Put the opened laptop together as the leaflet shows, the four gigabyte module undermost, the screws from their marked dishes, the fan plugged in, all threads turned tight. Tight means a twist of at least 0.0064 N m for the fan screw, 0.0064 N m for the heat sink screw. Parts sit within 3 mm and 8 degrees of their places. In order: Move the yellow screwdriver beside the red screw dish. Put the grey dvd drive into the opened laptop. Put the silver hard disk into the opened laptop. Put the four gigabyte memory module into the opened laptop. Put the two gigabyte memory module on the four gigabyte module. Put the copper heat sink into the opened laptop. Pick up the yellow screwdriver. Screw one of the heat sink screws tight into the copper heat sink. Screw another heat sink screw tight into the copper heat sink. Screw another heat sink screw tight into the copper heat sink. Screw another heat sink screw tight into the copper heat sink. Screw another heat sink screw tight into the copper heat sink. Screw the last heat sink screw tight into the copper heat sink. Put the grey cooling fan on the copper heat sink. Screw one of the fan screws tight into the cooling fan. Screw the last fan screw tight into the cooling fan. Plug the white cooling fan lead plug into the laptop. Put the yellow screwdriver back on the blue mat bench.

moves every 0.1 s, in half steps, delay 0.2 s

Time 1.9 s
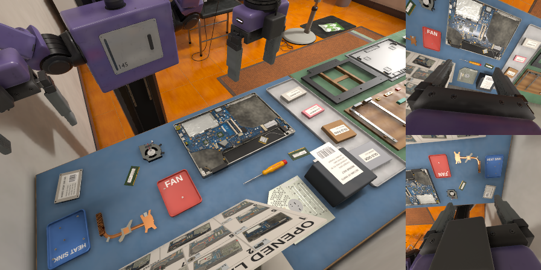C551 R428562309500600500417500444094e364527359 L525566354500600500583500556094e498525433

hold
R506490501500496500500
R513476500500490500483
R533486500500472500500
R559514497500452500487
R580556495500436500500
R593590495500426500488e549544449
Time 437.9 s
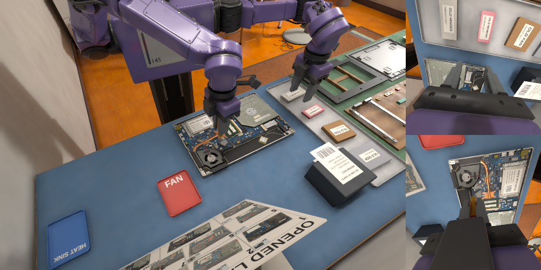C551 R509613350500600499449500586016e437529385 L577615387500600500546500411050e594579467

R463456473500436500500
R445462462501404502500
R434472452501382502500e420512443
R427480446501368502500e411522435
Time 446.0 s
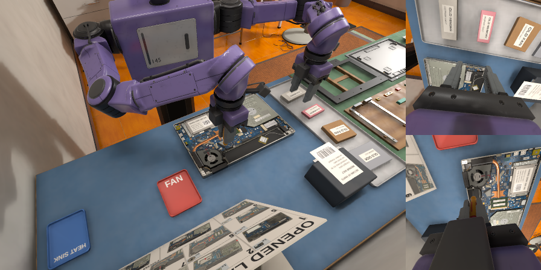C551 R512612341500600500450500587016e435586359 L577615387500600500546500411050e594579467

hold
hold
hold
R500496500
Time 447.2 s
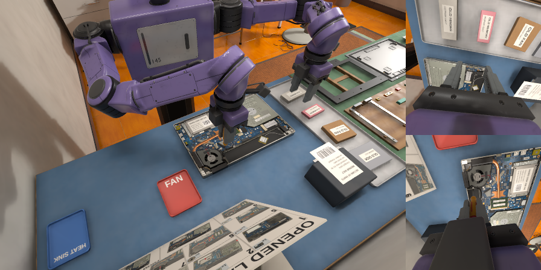C551 R512612341500600500450500587016e435586359 L577615387500600500546500411050e594579467

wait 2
R500502500
R500502500500508500500
R500504500500548500500
R500502497500596500500e488476494
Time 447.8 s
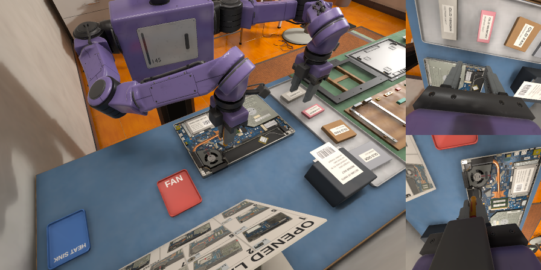C551 R512612341500600500450500587016e435587359 L577615387500600500546500411050e594579467

R500502497502636499500
R499504496502656499500
R498504497500662500500e484450492
R499504498500664500500
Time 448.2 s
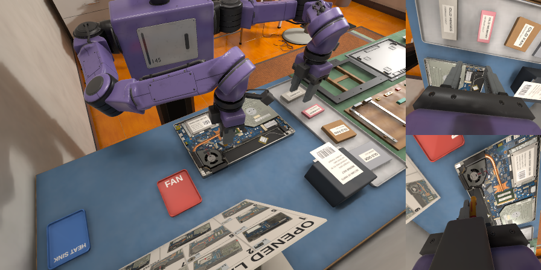C551 R512612341500600500485500599016e434583358 L577615387500600500546500411050e594579467

R499504498500664500500e488456497
R499502498500666500500
R498504497500666500500e488454501
R496504498500666500500
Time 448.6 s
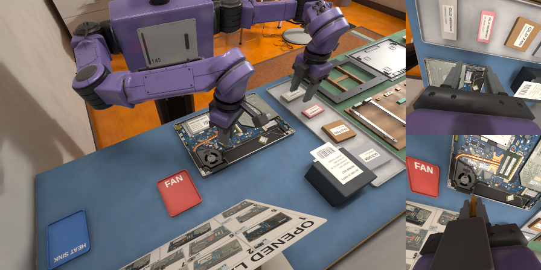C551 R512612341500600500565500576016e431575357 L577615387500600500546500411050e594579467

R497504500500666500500e491454505
R497504500500666500500
R497502500500666500500e499454508
R498502501500666500500
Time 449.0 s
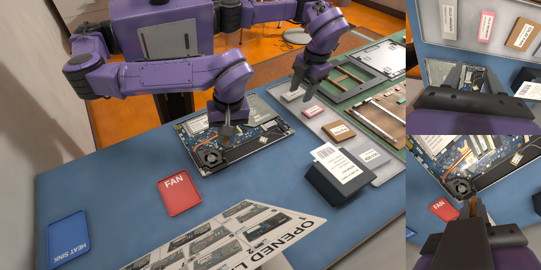C551 R512613341500600500600500499016e430568358 L577615387500600500546500411050e594579467

R498504501500666500500e501452514
R498502501500664500500
R500502503500664500500e505452519
R500502503500664500500
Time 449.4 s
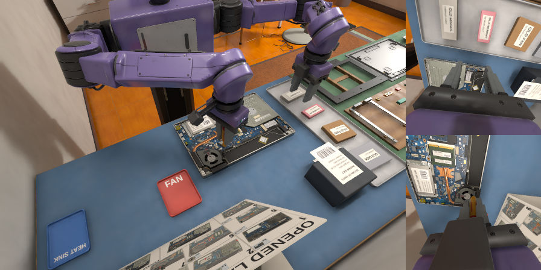C551 R511613341500600500563500422016e429560359 L577615387500600500546500411050e594579467

R500502503500666500500e509452524
R500504503500666500500
R501502502500666500500e515456529
R501502502500666500500
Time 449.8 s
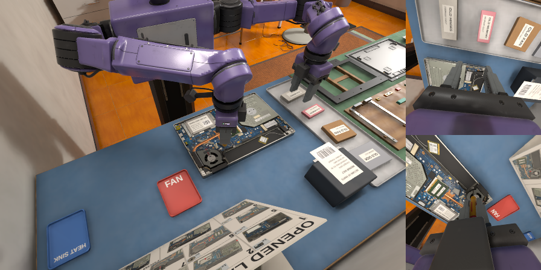C551 R511613341500600500481500402016e430552363 L577615387500600500546500411050e594579467

R501502502500666500500
R503502500500666500500e524460537
R503502500500666500500
R503502500500664500500
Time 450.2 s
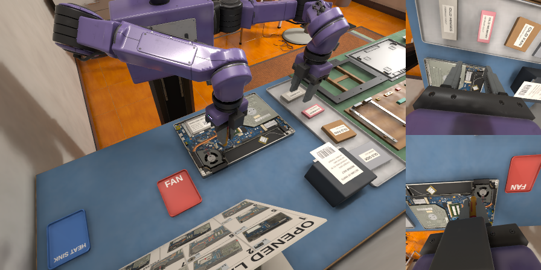C551 R511613342500600500412500452016e432545367 L577615387500600500546500411050e594579467

R503502500500664500500e528468542
R502504499500664500500
R502504499500666500500
R502504499500658500500e531480542
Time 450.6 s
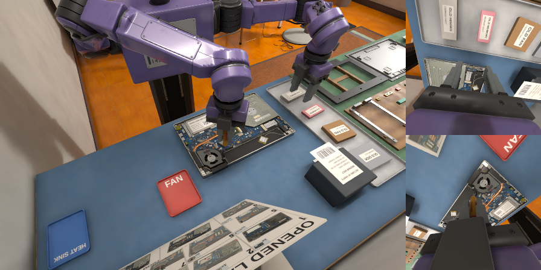C551 R512613342500600500407500537016e436539374 L577615387500600500546500411050e594579467

R502504499498618501500
hold
hold
hold
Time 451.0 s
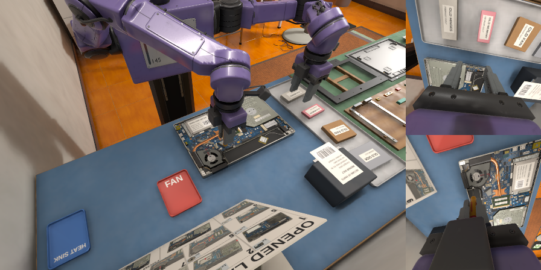C551 R512613341500600500464500593016e441536380 L577615387500600500546500411050e594579467

R500502500500502500500
hold
hold
hold
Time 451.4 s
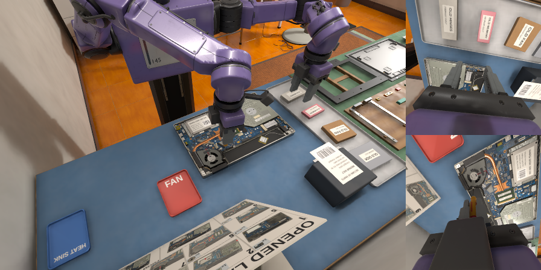C551 R512613341500600500477500597016e441535381 L577615387500600500546500411050e594579467

R500494500500448500500
R498486501500398500500
R498484501500356500500e469516461
R497488502500338500500e467522455
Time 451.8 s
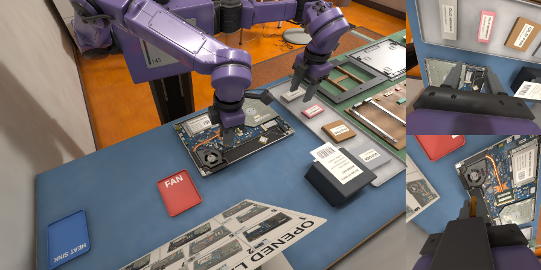C551 R512612341500600500467500595016e441535381 L577615387500600500546500411050e594579467

R497494502500334500500e467528452
R498498501501332502500
R497500500501332502500e473538455
R497500500500332500500
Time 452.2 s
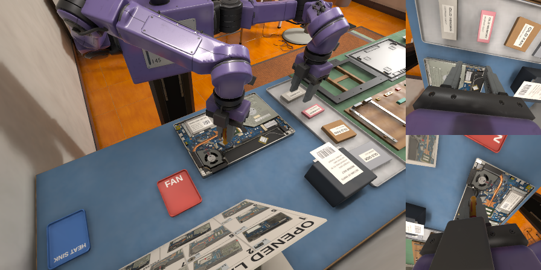C551 R512611342500600500408500539016e437538375 L577615387500600500546500411050e594579467

R496500498500332500500
R496500498500330500500e477546462
R496500498500330500500
R499500498500330500500e484554464
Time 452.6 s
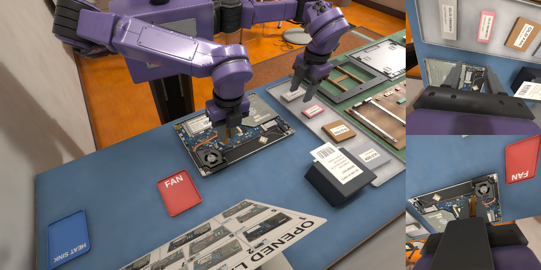C551 R511611342500600500412500453016e433544368 L577615387500600500546500411050e594579467

R500500497500332500500
R500500497500332500500e493554472
R500500497500332500500
R500500497500330500500e498554478
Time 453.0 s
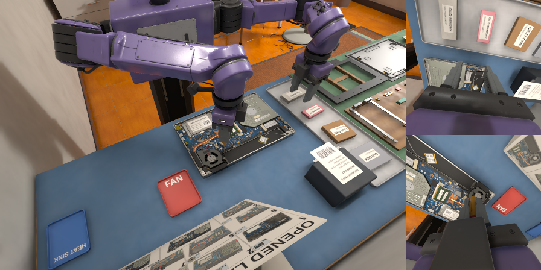C551 R511611341500600500482500402016e430551363 L577615387500600500546500411050e594579467

R499498496500330500500
R500500497500330500500e500552484
R500500497500332500500e504554486
R502500499500330500500
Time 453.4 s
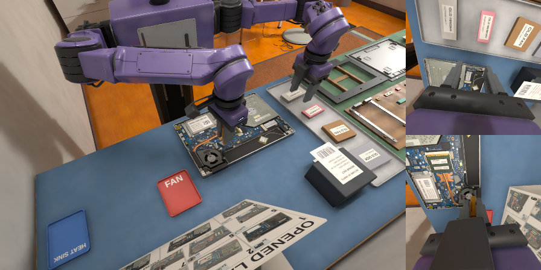C551 R511611341500600501566500425016e429559360 L577615387500600500546500411050e594579467

R503500500500330500500e507556492
R503500500500330500500
R503500500500332500500e513558497
R503500500500332500500
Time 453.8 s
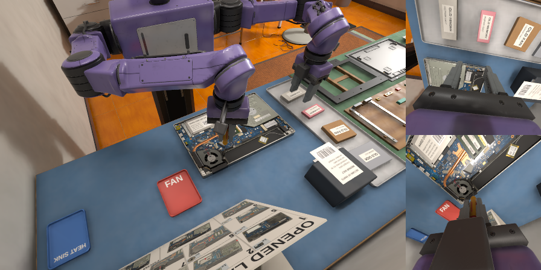C551 R512611341500600500600500504016e430567358 L577615387500600500546500411050e594579467

R501500502500330500500
R501500502500330500500e512552503
R501504504500330500500
R500508503500340500500
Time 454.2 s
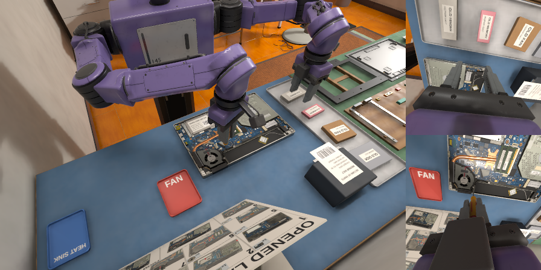C551 R512611341500600500559500581016e432575358 L577615387500600500546500411050e594579467

R500514503500380500500e504530502
R500516500500438500500e498520501
R500512500500518500500e495492497
R499506498500588500500e489476496
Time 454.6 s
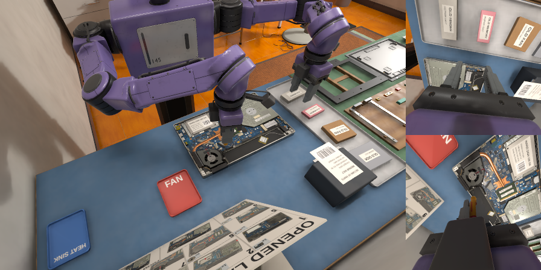C551 R512612341500600500485500599016e434582358 L577615387500600500546500411050e594579467

R499504498500636500500
R498502497500660500500e486456496
R498504497500668500500
R498504497500670500500
